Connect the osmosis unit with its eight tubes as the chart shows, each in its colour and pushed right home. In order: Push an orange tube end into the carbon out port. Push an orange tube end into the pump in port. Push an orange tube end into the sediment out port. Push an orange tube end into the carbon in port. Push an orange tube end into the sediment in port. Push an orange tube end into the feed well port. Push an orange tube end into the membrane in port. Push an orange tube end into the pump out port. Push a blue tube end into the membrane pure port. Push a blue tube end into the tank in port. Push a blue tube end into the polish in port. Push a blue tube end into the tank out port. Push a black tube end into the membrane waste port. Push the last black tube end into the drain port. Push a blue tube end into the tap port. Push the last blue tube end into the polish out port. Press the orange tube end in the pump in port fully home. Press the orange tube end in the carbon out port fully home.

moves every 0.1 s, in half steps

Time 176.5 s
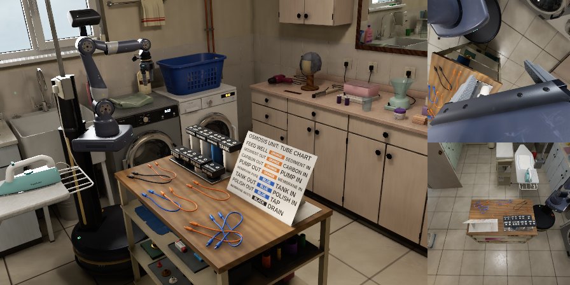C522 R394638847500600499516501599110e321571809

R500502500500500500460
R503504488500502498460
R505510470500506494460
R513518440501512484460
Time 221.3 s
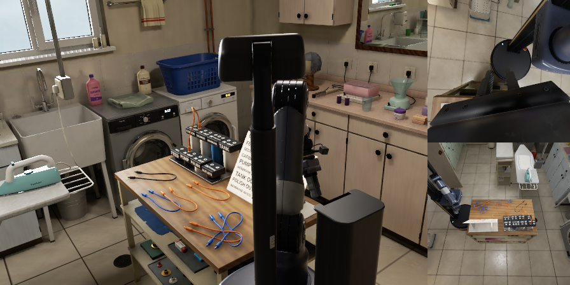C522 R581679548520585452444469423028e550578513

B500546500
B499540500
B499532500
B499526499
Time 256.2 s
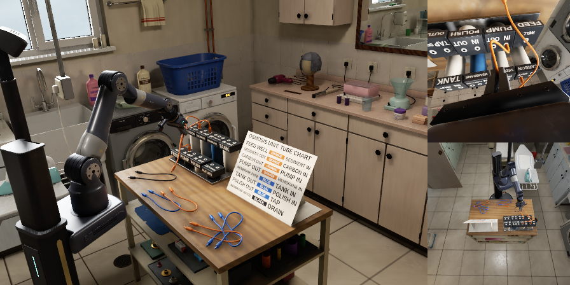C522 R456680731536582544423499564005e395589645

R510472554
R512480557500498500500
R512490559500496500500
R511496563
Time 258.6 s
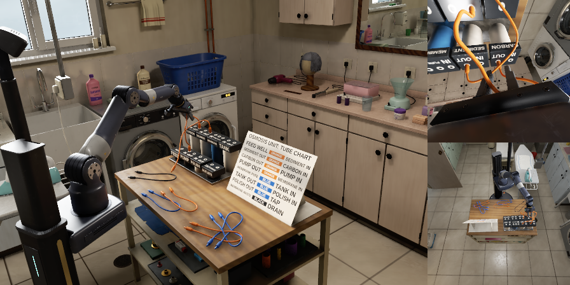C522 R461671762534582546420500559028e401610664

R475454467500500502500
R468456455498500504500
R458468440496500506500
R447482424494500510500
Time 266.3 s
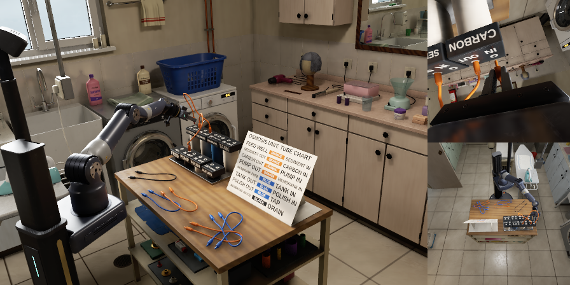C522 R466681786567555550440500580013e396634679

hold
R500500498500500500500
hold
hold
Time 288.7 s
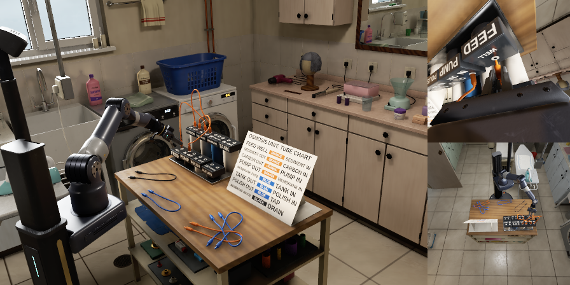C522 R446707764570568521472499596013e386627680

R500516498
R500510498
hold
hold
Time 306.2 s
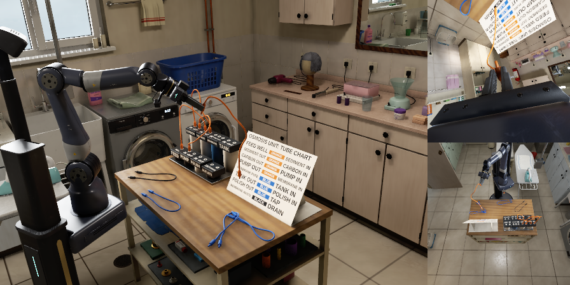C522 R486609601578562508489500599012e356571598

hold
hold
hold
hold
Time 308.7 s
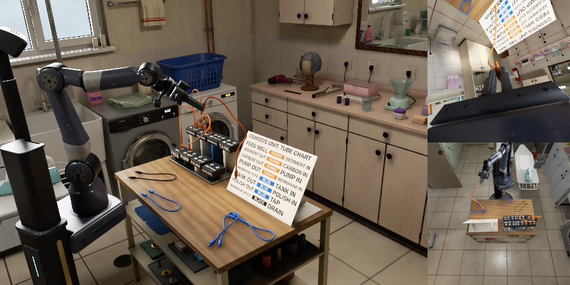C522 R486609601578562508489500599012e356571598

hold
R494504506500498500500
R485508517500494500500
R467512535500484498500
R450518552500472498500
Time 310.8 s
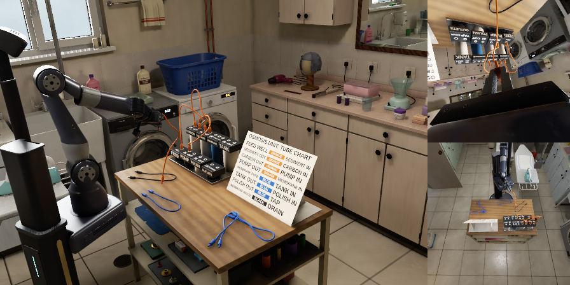C522 R431650674523561575404500529012e356571593

R532588545500496500500
R554578538500496500500
R577566535500496500500
R589550532500496500500
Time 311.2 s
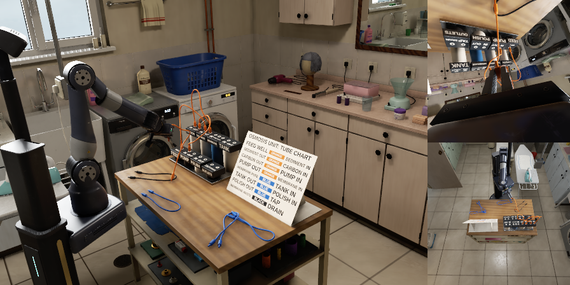C522 R442667683520562576403500526012e379572607

R593536534
R594526540500498500500
R594518548500496498500
R588512556500496498500
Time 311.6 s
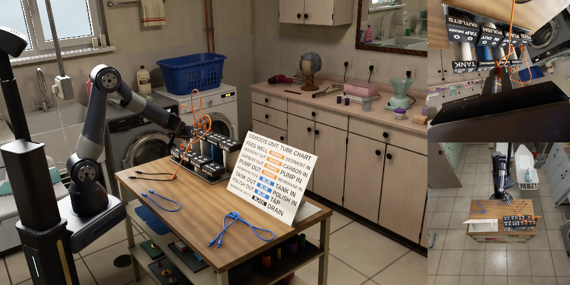C522 R463672692518562576403500523012e399579617

R583510566500496500500
R575508571502496500500
R571506579502496500500
R563504583502496500500
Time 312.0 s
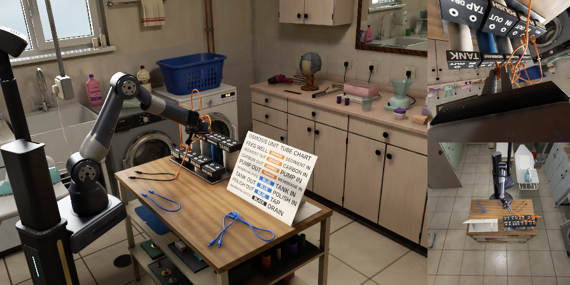C522 R480674707515562577402500519012e413590627

R556506588
R548508594500496500500
R536510600
R526514597502496498500
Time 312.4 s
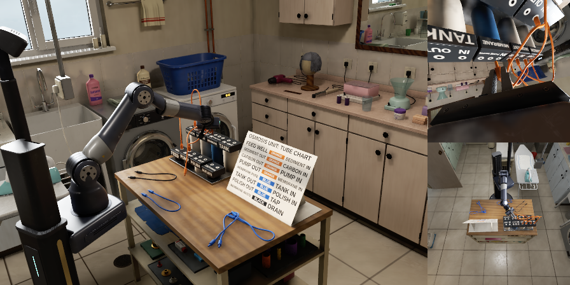C522 R491676728513562577401500516012e422603639

R516518591
R511520571
R506516550502500500500
R503512528
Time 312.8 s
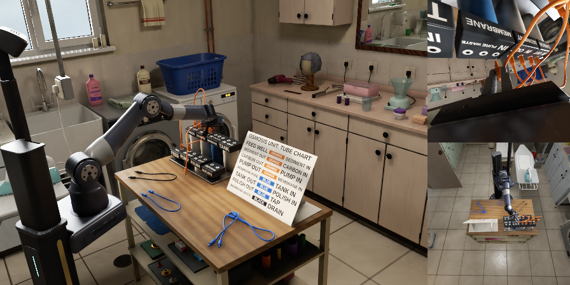C522 R495680744512562578401500515012e426616648

hold
R500502502500500500500
hold
hold
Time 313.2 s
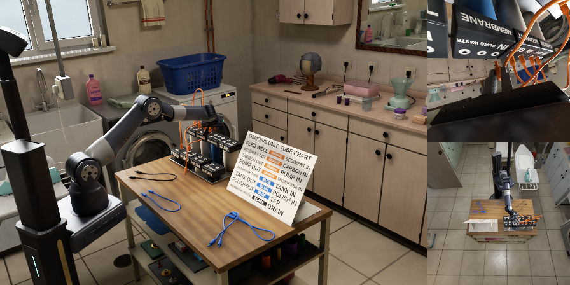C522 R495680745512561578401500515012e427618649

hold
hold
hold
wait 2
R498504500506500500500
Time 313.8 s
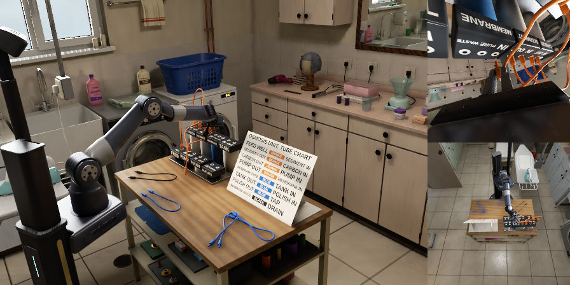C522 R495680745512562578401500515012e427618649

R498510498514500499500
R498514498522500497500
R496518498524500497500
R498518498516500499500
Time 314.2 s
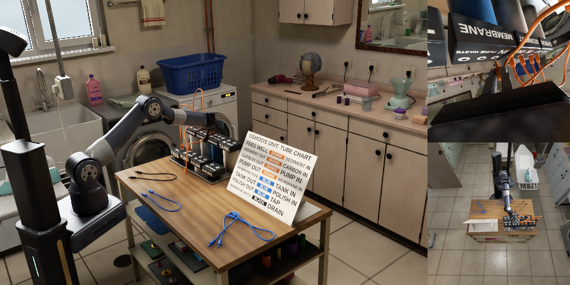C522 R494683745512550586401500514012e428618648

R500516498508500500500
R500512498
R500510498
hold
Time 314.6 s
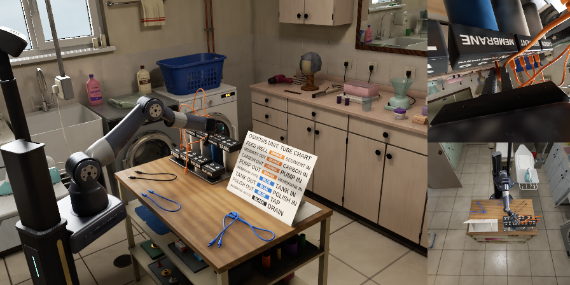C522 R494685745512546588401499514012e429619648

hold
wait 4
R500506498
R500502498
R500498498502500500500
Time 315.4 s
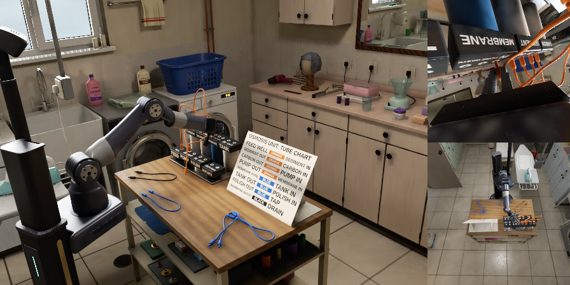C522 R494685745512546588401499514012e429619648

R500494498508500498500
R498492500516500497500
R498496500522500495500
R500500500520500495500
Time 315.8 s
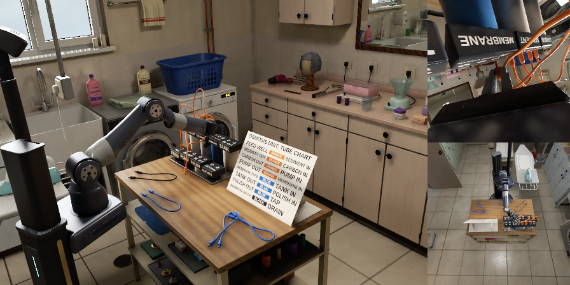C522 R494683745513536592401500514012e429620647

R500500500514500497500
hold
hold
hold
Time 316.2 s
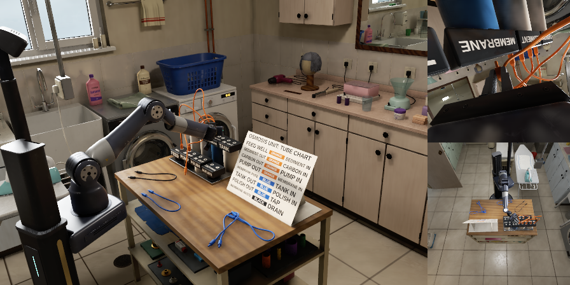C522 R495683745513530594401501514012e430621647

hold
R498504500502500498500
R498506500
R498510500
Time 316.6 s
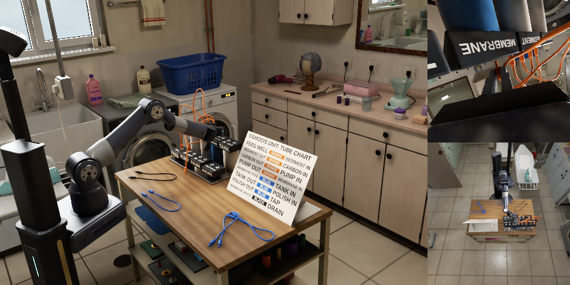C522 R494684745514529595401501514012e430621647

R498512500
R498510500
R498508498
hold
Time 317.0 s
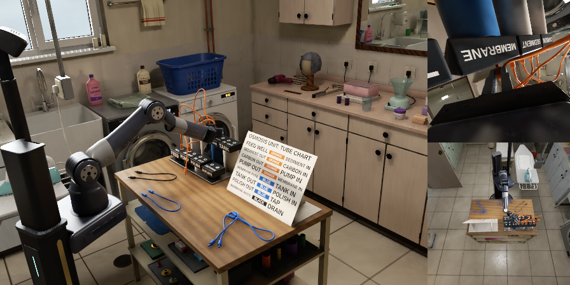C522 R494685745514529595401502514012e430622648

hold
hold
hold
R500516500
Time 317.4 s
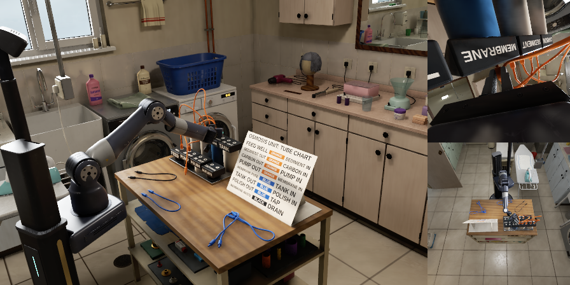C522 R494685745514528595401502514012e431622648

R500526500
R498530500
R498532498
hold
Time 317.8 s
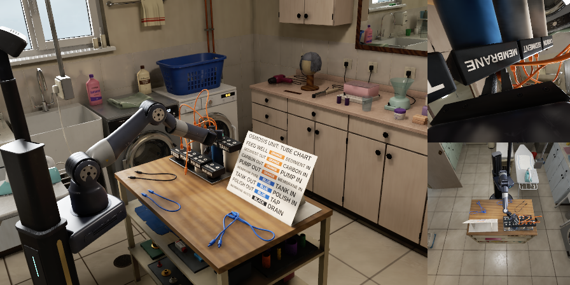C522 R494687745514526596401501514012e431624648

hold
R498520500
R498512500
R498506500
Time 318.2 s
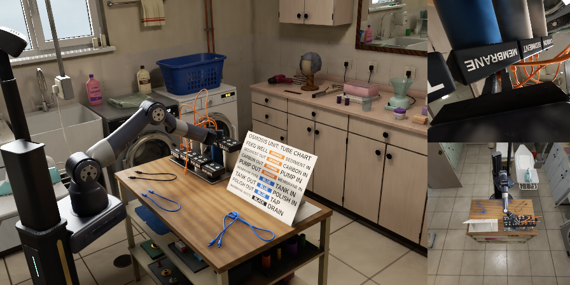C522 R494687745514528595401501514012e431624648

R498504500
R498502500
hold
hold
R498512500
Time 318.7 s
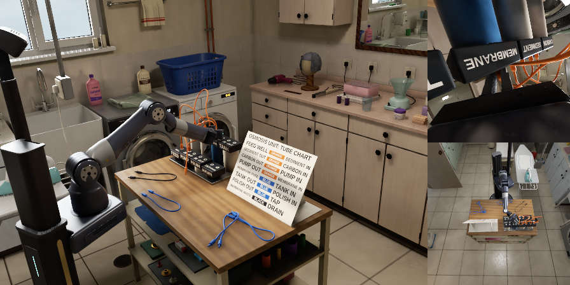C522 R494687745514529595401501514012e431623648

R498522498
R498530498
R498536500
R498538500
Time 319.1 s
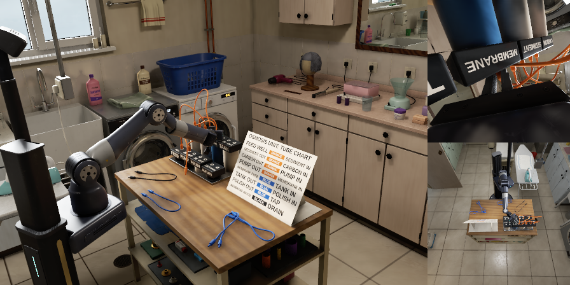C522 R494687745514525596401501514012e432624648

R498536500
R498526500
R498514500
R498508500
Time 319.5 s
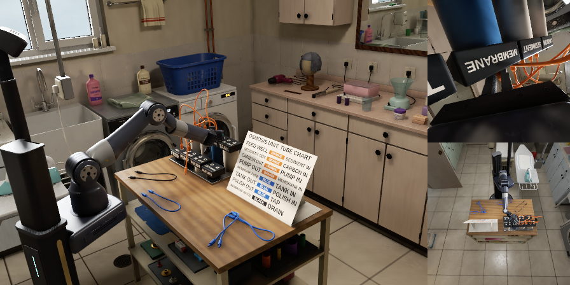C522 R494687745513527595401501514013e431624648

R498504500
R498502500
hold
hold
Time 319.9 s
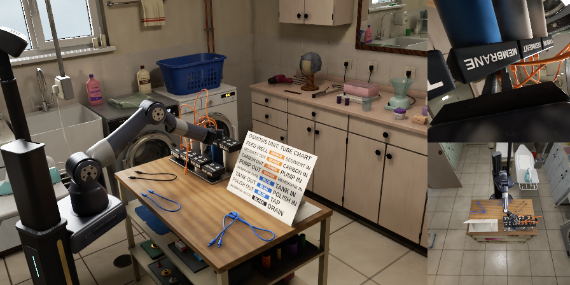C522 R494687745514529595401501514012e431623648

R498502500500500500512
hold
hold
hold
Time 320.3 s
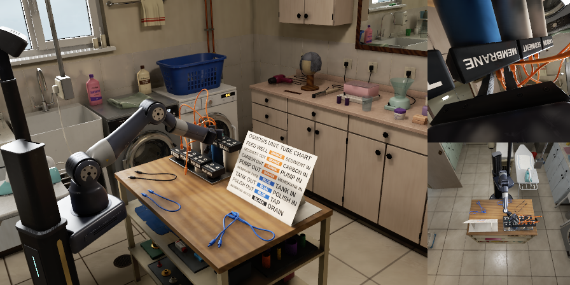C522 R494687745514528595401501514024e431623648

R498504500496500500500
R498502500490500502500
R498500502482500501500
R500498502476500503500
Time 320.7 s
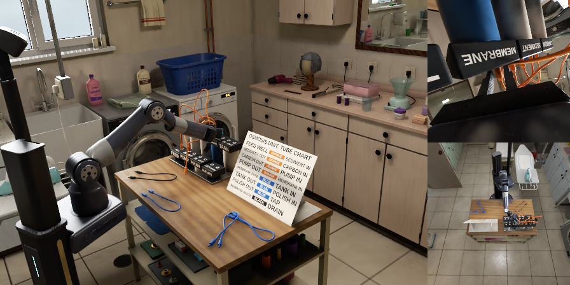C522 R494687746513535593401501514024e430622648

R500496502472500505500
R500494500472500505500
R500494500472500503500
R500494502472500503500
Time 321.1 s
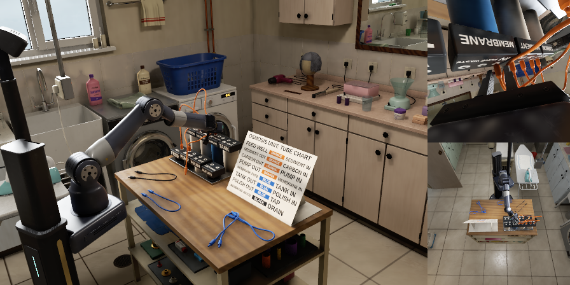C522 R494686746512554583401501514024e428619649

R498496502474500503500
R498498498480502503500
R500498498488502501500
R500500498494500500500
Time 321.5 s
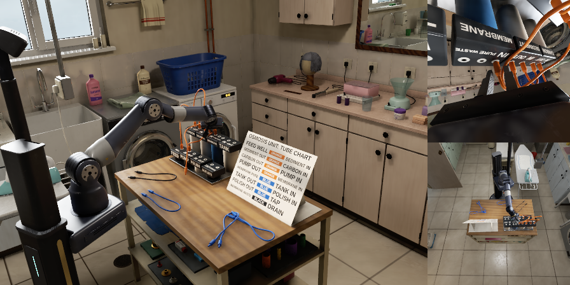C522 R494684746512567574401501515024e427620651

hold
hold
R500500500500500500476
hold
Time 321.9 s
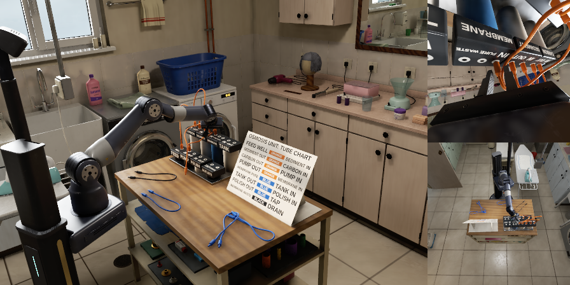C522 R494685746512567573401501515021e427620651

hold
hold
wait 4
R498510500
R498516500
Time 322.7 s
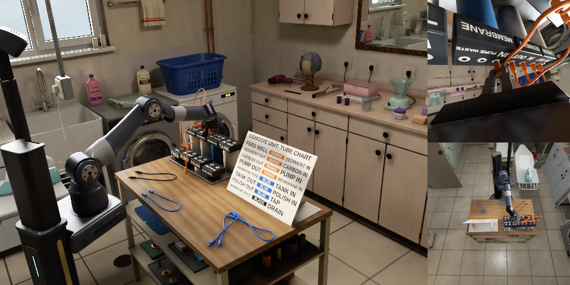C522 R494684746512567573401501515013e427620651

R498522498
R498526498
hold
hold
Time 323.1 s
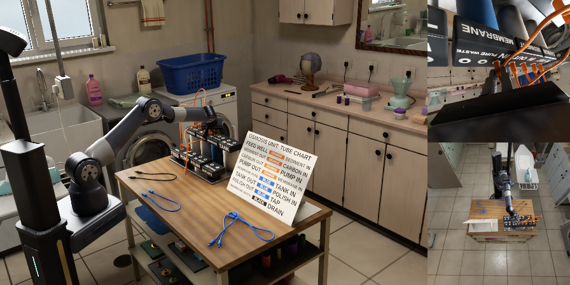C522 R495685746512566574401502515012e427620651

R498514500
R498506500
R496502500
R496498500
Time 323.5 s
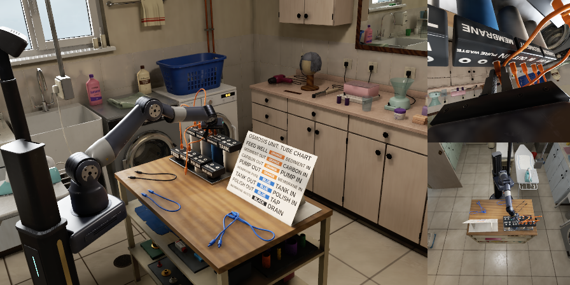C522 R495685746512567573401502515012e427620651

hold
hold
R498498500500500502516
hold
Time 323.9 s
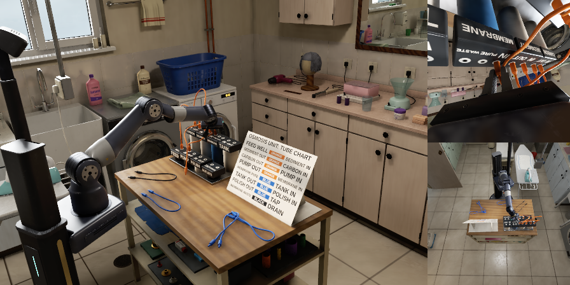C522 R495685746512568573401501515015e427620651

hold
hold
R498498494
R497494484
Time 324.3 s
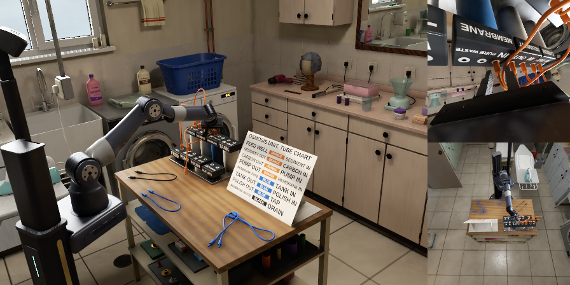C522 R494685746511568573401501515028e427620651

R494488464
R487482439
R477480417496504498500
R466482400488508497500
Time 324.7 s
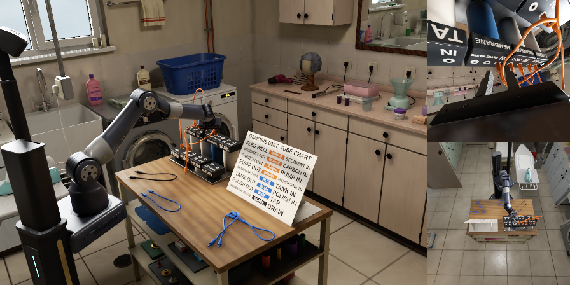C522 R491681733513568572401502516028e423608644

R454492398480512499500
R442504399474516499500
R428520411470520499500
R417534424468522497500
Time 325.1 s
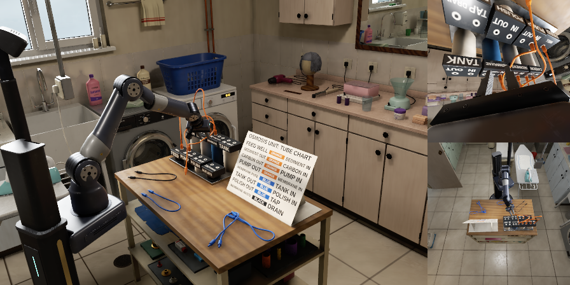C522 R479681712521579557404506527028e410591634

R408544446468520497500
R401548472468520499500
R402548500468520499500
R407544526470520497500
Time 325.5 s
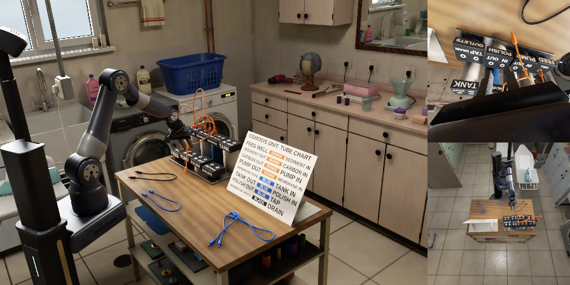C522 R458691705530589534409516539028e398586636

R420546539472518497500
R442552538478514499500
R465550525486510499500
R481538513
